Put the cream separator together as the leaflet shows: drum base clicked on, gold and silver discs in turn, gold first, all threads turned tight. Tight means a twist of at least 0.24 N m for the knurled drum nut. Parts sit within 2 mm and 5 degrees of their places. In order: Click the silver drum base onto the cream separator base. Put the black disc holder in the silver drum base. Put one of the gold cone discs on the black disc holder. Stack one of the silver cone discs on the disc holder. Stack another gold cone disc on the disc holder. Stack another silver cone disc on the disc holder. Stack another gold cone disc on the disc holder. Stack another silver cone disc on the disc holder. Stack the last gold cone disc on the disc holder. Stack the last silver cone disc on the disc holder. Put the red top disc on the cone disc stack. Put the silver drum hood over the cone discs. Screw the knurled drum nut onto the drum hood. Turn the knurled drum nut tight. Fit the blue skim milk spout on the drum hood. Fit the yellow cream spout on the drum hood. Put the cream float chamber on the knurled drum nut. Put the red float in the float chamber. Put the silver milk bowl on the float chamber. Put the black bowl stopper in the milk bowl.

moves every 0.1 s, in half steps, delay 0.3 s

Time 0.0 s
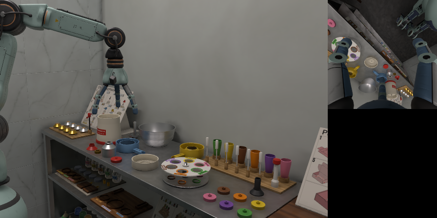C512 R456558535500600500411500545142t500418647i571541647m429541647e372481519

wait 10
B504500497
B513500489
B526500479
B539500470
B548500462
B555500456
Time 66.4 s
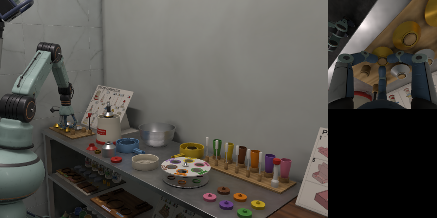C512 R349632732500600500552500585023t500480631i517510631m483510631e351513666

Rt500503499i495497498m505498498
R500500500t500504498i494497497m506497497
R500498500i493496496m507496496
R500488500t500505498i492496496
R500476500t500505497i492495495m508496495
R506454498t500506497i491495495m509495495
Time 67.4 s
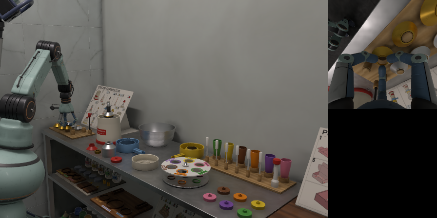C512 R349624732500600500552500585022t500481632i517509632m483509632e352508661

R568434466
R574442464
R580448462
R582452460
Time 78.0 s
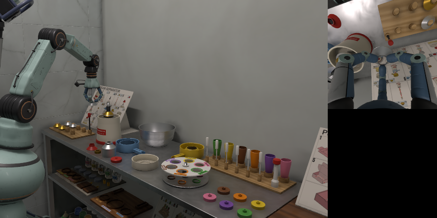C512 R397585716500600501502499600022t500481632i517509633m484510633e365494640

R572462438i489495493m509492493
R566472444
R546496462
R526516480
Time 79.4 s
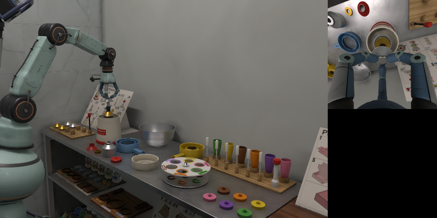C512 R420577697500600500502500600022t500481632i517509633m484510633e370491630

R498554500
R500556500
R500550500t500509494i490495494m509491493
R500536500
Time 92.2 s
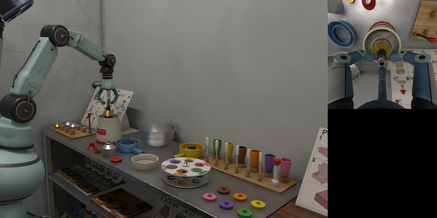C512 R419581697500600500475500597036t500473633i522513632m478513633e370491631

R426538562498494500500
R428550562500496502500
R428552562502496502500
R428552562502496500500
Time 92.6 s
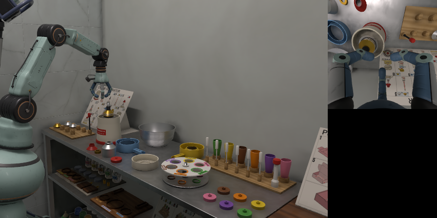C512 R405581709501600499471501596040t500472633i524514632m476514633e367492636

R428550560502496500500
R426550562502496502500
R426550562500494502500
R428552562
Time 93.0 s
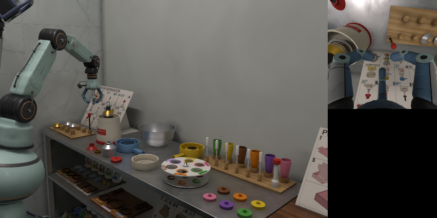C512 R389592723501600500468501595040t500472633i524514632m476514633e364498646

R428552562502496500500
R428552560502496500500
R428550560502496500500
R428550560502494500500
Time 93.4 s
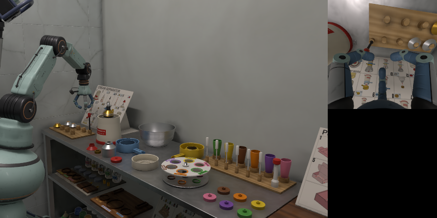C512 R373603737500600499465501594040t500472633i524514632m476514633e360507658

R430552560
R436554554502496502500
R448556546502496502500
R468548528502496500500
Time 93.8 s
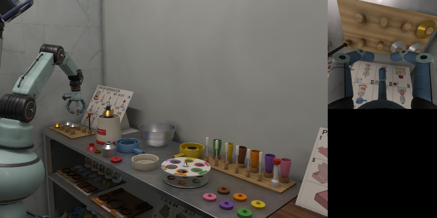C512 R359613748501600499462501593040t500472633i524514632m476514633e355515667

R484536512
R496520504
R500510500
hold
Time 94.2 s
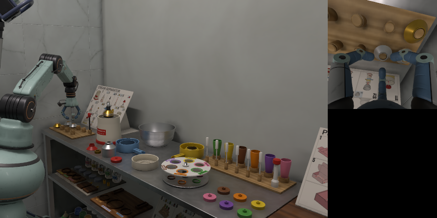C512 R349625756500600500460500591040t500472633i524514632m476514633e349529676

hold
R500500500
hold
hold
R508514506
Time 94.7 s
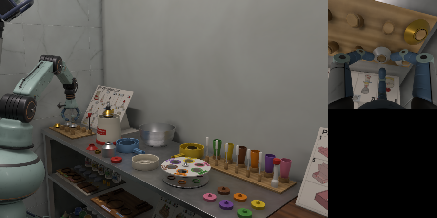C512 R349626757500600500460500591040t500472633i524514632m476514633e349529677

R514526510
R510528508
R502520504
R500510502
hold
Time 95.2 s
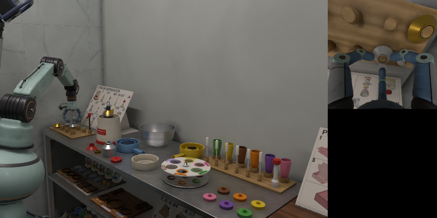C512 R351631758500600500459500591040t500472633i524514632m476514633e350533678

hold
Rt500507500i495497500m505497500
Rt500513500i490494500m511494500
Rt500512500i490494500
Rt500501499i498499499m502499499
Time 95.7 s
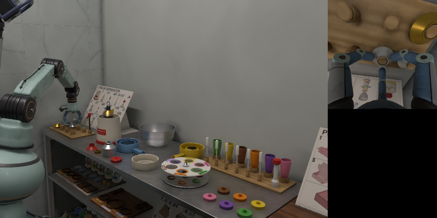C512 R351632758500600500460500591040t500472633i524514632m476514633e350534679

Rt500499497i497498496m502499496
Rm502499496
Rt500502499i495497498m505497498
hold
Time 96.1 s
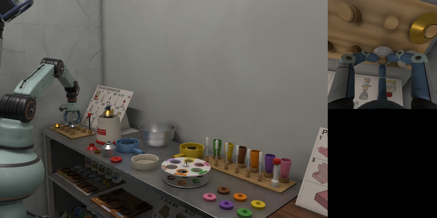C512 R351632758500600500460500591024t500481633i518510633m483510633e349534679

Rt500504499
Ri495497497m506497497
Rt500504498i494497497
Rt500505497i493496496m507496495
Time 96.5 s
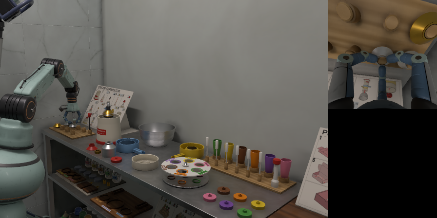C512 R351632758500600500460500591023t500480632i517509631m484509632e350534679

R500500500m508496495
R500494500t500506497i492495495m509496494
R500482500
R502466498t500505498i494496496m508497496
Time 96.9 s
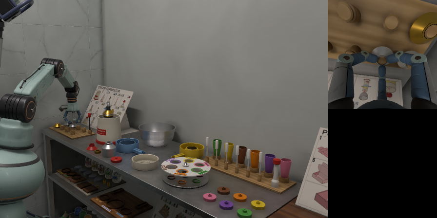C512 R351632758500600500459500591022t500480632i516510632m483509632e349534679

R510442490
R520422482
R534416470
R548422458t500505497i493495496m508496495
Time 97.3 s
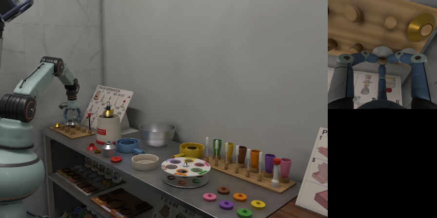C512 R351624757500600500459500591022t500480632i516510632m484509632e350529676

R558434448
R562444444i492494495m509496494
R566450442t500507496i491494494m511495493
R568456440
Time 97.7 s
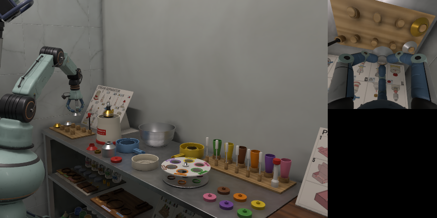C512 R361607749500600501459499591022t500480632i516510632m484509632e355515667

R570458436
R570458436t500506496i492494494m510496493
R570458438t500507496i491493494m511495493
R570460440
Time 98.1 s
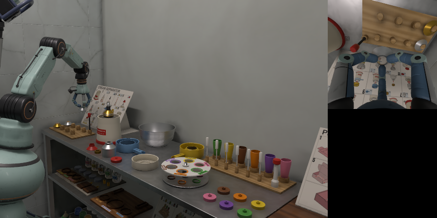C512 R374598737500600501459499591022t500480632i516510632m484509632e359506658

R570460438t500506496i492494494m510496494
R570460438t500505497i493494495m509497495
R570458438i493495495
R570458438i494495495m508498495
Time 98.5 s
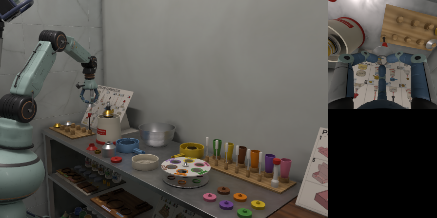C512 R392588721500600501459499591022t500480632i516510632m484509632e365496644

R570458438498500500500i493494495m509497495
R568460438t500506496i492494494m510496494
R566470442t500505497i493494495m509497495
R558482450t500506496i492494494m510496494
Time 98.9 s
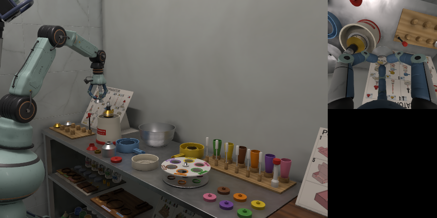C512 R406580710500600501459499591022t500480632i516510632m484509632e367493636

R536504468t500505497i493494495m509497495
R518518484i494495495m508498495
R506516496t500504497
R500508500
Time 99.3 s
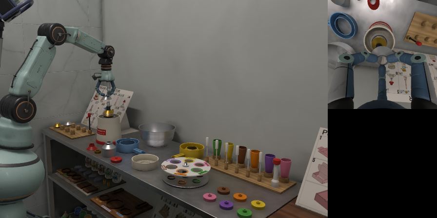C512 R419575697499600500459499591022t500480632i516510632m484509632e369490630

hold
R500502500i494495496
hold
hold
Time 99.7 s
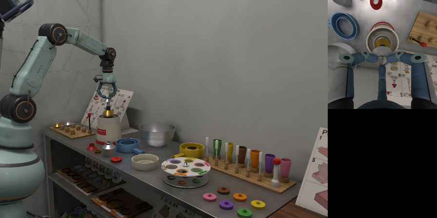C512 R420577697500600500459500591022t500480632i517509632m484509632e370491630

hold
R500512502
R498524502
R498538502
R500548500
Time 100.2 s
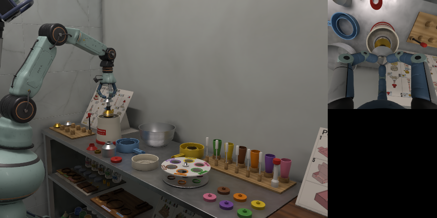C512 R420579697500600500459500591022t500480632i517509632m484509632e370491630

R500550500
R500546500
R500534500
R500520500t500504498i495496497m506498497
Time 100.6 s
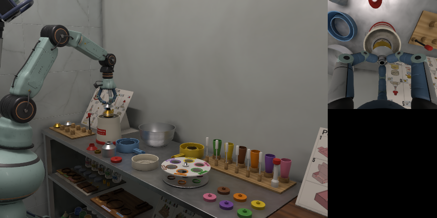C512 R420588697500600500459500591022t500480632i517509632m484509632e372493633

R500508500t500501499i498499499m502499499
R500502500t500499500i501501500m499501500
Rt500496500i503502500m497502500
Rt500494500i505503500m495503500
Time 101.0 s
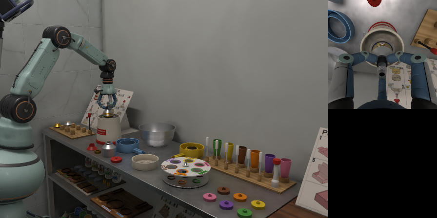C512 R420593697500600500459500591022t500480632i517509632m484509632e373494634

R500500500m495503500
Ri503502501m496502501
hold
hold
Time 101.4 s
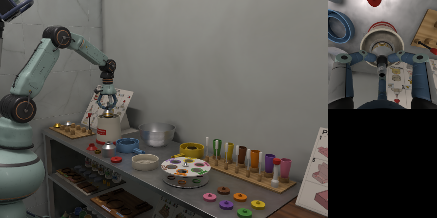C512 R420593697500600500459500591032t500475632i521512632m480512632e373494634

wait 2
R500484500
R500462500
R494434504
R484422510500498500500t500498500i502502500m498501500
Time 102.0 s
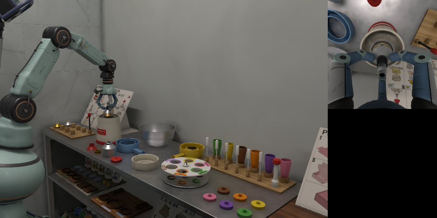C512 R420593697500600500459500591035t500474632i522512633m478513633e373494634

R456458526500496500500
R428506544500496500500i502501500m498501500
R414534554498496500500
R414542554500496500500
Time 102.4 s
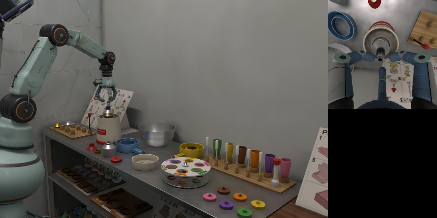C512 R417579699500600500458500591037t500473632i523513633m477513633e369491631

R414546552500494502500
R416544550
R414544552502496500500
R414544552502496500500
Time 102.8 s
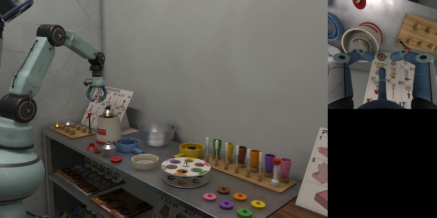C512 R399587710501600500456501590040t500472632i524514633m476514633e365493637

R416544552502496502500
R416546552500496502500
R416546552500496500500
R416544552502496500500
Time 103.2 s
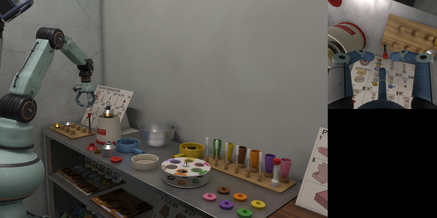C512 R382595720501600499453501588040t500472632i524514633m476514633e362496644

R416544550502496502500
R416544552502494502500
R416544552
R414546552502496500500
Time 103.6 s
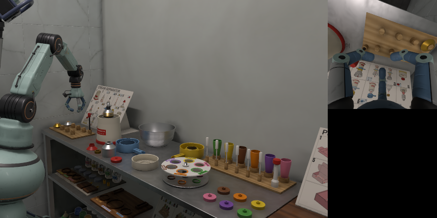C512 R361606733501600499450501587040t500472632i524514633m476514633e354505658

R414546552502496500500
R416544552500496502500
R424540548500496502500
R432536542502496500500
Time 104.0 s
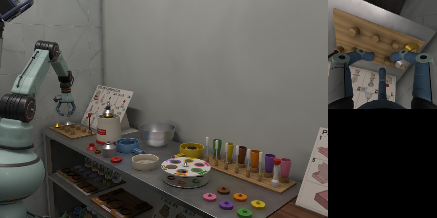C512 R342616744501600499447501585040t500472632i524514633m476514633e345516669

R450526530
R470516518
R486508508502498502500
R494502504
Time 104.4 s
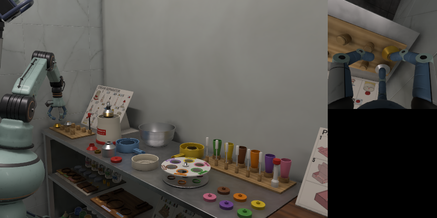C512 R326625754501600499445501583040t500472632i524514633m476514633e337528676

hold
hold
R500502500
hold
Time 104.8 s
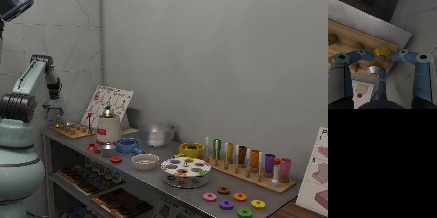C512 R323626756500600500444500583040t500472632i524514633m476514633e336529677

hold
hold
R508512506
R512524512
R510528510
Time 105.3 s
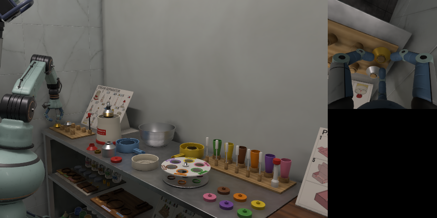C512 R323627756500600500444500583040t500472632i524514633m476514633e336529677

R504524504
hold
R500502500
R500500500t500507501i495497500m505497500
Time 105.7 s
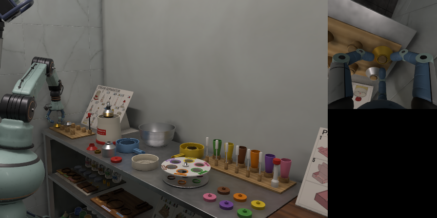C512 R325632758500600500444500583040t500472632i524514633m476514633e337534679

Rt500513501i489494500m511494500
Rt500512500
Rt500501499i498499499m502499499
Rt500499496i496498495m504498495
